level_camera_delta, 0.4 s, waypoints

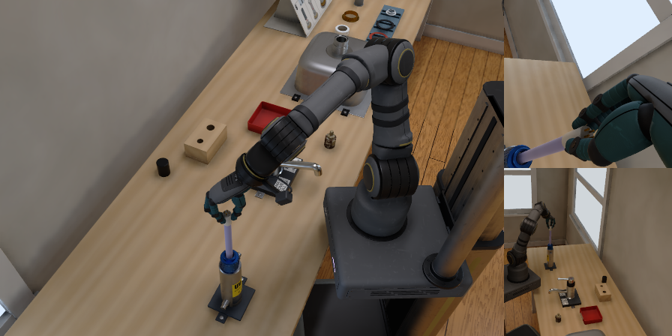R -46 782 558, 0 100 1, -99 0 -15, 10, tips 13 25 105, 18 46 106, 4 49 105. Base. Camera 1138, 0 75 66, 100 -1 0

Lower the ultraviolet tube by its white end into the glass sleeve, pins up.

R501579499500500500490t502510497i499491497m500498499 B500500500
